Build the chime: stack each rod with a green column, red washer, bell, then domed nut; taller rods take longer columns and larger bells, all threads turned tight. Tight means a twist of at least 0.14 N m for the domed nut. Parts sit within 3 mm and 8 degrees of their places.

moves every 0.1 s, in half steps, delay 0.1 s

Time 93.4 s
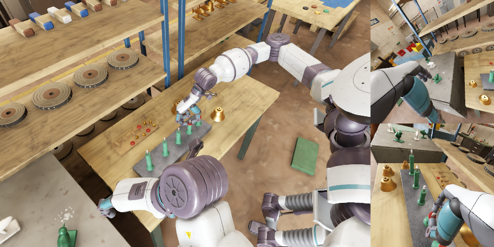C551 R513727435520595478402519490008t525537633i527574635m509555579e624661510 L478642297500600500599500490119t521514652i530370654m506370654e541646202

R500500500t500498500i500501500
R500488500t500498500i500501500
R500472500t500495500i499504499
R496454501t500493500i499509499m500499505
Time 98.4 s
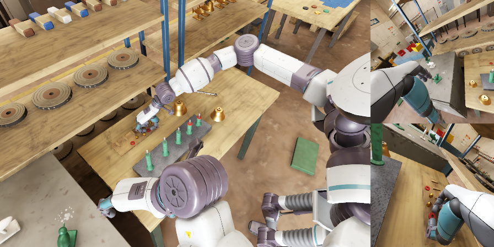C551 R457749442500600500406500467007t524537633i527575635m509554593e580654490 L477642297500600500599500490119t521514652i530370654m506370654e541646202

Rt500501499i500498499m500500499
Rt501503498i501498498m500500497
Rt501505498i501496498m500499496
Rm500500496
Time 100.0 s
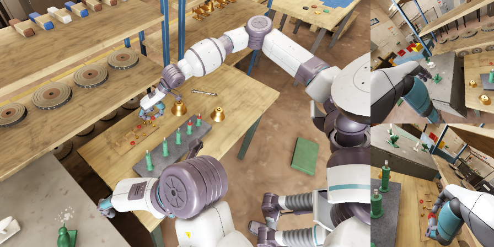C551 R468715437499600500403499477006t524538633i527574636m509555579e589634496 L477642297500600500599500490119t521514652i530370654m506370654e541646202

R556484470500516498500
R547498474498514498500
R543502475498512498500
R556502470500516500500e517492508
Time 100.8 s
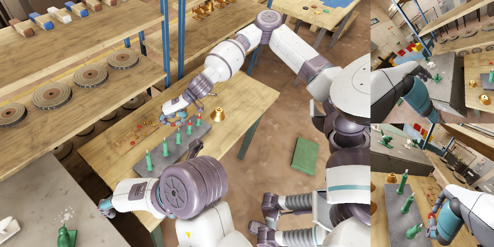C551 R493712422499600500400499503006t524538633i527574636m509555579e600630501 L478642297500600500599500490119t521514652i530370654m506370654e541647202

R524502485500506498500
R512504492
hold
hold
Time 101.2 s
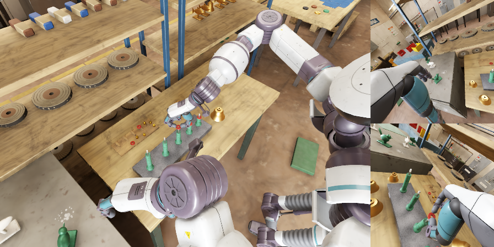C551 R498712419500600500400500507006t524538633i527574636m509555579e600631501 L477642297500600500599500490119t521514652i530370654m506370654e541647202

hold
hold
R500500500
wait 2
R500502500
R500504502
R500508502
R500512502
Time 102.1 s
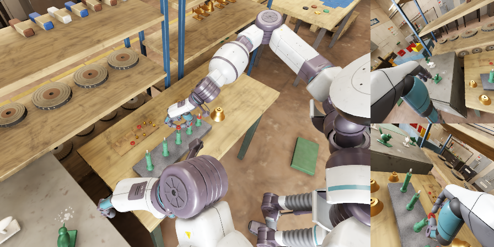C551 R498713420500600500400500507006t524538633i527574636m509555579e600631501 L477642297500600500599500490119t521514652i530370654m506370654e541647202

R500512500
R500512500
R500512500
R500512500
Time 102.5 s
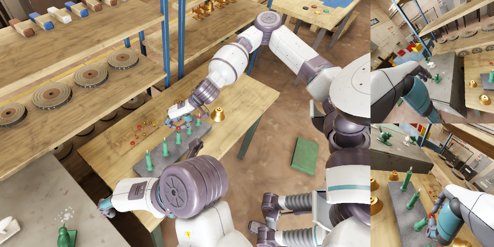C551 R498715420500600500400500507006t524538633i527574636m509555579e600632501 L477642297500600500599500490119t521514652i530370654m506370654e541647202

R500510498
R500512498
R500512500
R500512500
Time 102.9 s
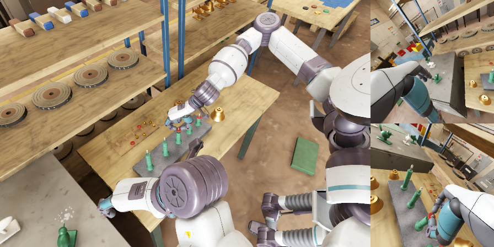C551 R498717420500600500400500507006t524538633i527574636m509555579e600634501 L477642297500600500599500490119t521514652i530370654m506370654e541647202

R500512500
R500512500
R500512500
R500510500e497500497
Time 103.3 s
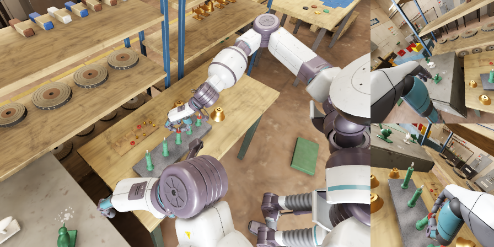C551 R498720420500600500400500507006t524538633i527574636m509555579e599635501 L477642297500600500599500490119t521514652i530370654m506370654e541647202

R500508500e497498497
hold
hold
R500500500
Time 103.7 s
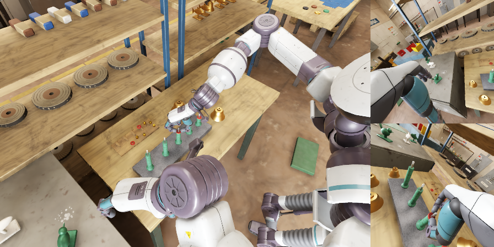C551 R498721420500600500400500507006t524537634i527574636m509555579e599635501 L478642297500600500599500490119t521514652i530370654m506370654e541646202

hold
hold
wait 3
Rt500504499i500496498m500501500
Rt500501500i500499500m500501500
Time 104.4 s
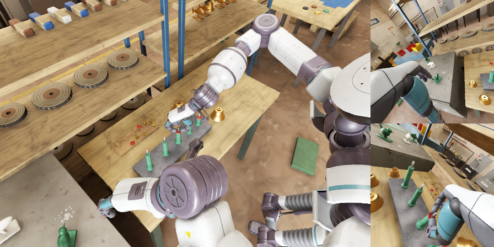C551 R498721420500600500400500507006t524537634i527574636m509555579e599635501 L477642297500600500599500490119t521514652i530370654m506370654e541646202

Rt500499500i500501500m500499500
R500500500m500499500
R500490500t500498500i500502500
R500476500t500498500i500504500m500500502
R498452500t500495500i499507500m500500507
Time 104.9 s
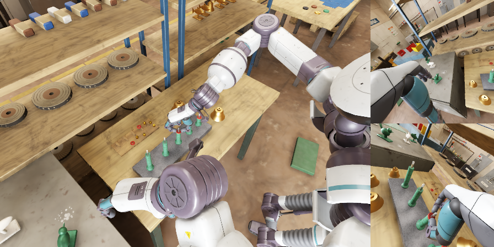C551 R498721420500600500400500507008t524536634i527575636m509555579e599635501 L477642297500600500599500490119t521514652i530370654m506370654e541646202

R496436499t500492501i499510499m500498509
R482442500t500494500m500499509
R463462502t500498500m500500507e481472485
R436494500500498500500t500501499
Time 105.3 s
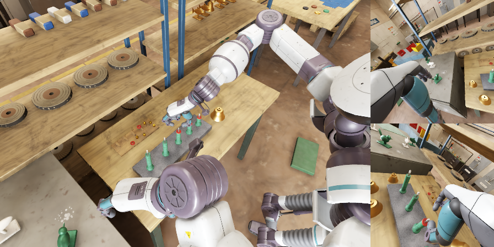C551 R497709420500600500400500507019t524529634i526584635m509553588e600630501 L478642297500600500599500490119t521514652i530370654m506370654e541646202

R416518502500496500500
R408542500500496500500m500501501
R410550500500496500500
R426548500
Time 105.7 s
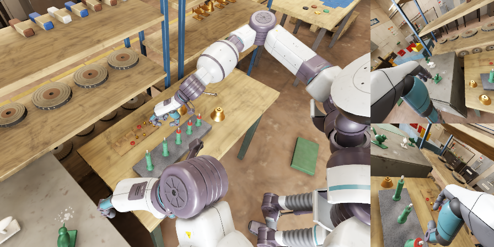C551 R481712420501600500400501505019t524530633i526586635m509554592e590630495 L477642297500600500599500490119t521514652i530370654m506370654e541646202

R442540501500498502500e461522475
R452534502e470514479
R454536502500498502500
R440544501500496502500
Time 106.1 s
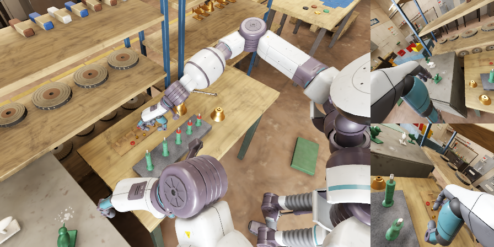C551 R468721420501600500400501503019t524530633i526586635m509555593e580635489 L477642297500600500599500490119t521514652i530370654m506370654e541646202

R428560502
R416566500500496502500
R414566499 L498500500
R426556500502498502500
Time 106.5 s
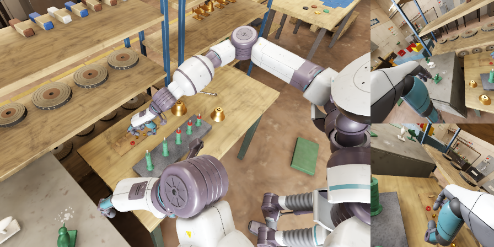C551 R453732421501600500400501500019t524530633i526586635m509555593e570642481 L477642297500600500599500490119t521514652i530370654m506370654e541646202

R440544501502498502500
R461528501
R477516501
R489508502
